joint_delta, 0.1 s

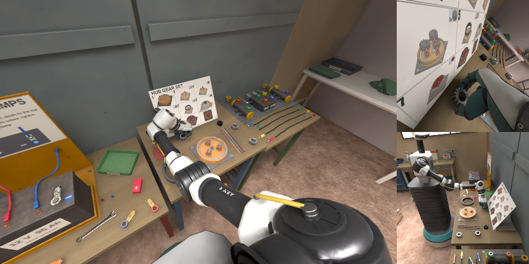R joints 47 -4 47 -39 -85 85, 614 -297 20, 0 0 -100, 17 -99 0, 38, tips 15 18 124, 23 71 125, 6 71 125, -10 40 65, -21 39 58. Torso joints 292. Base. Camera 101 -47 648, 57 -39 -72, -53 -85 4

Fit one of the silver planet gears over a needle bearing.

R500500515500489491484t503529492i499488496m499487495r500500497l501500498 B500500500
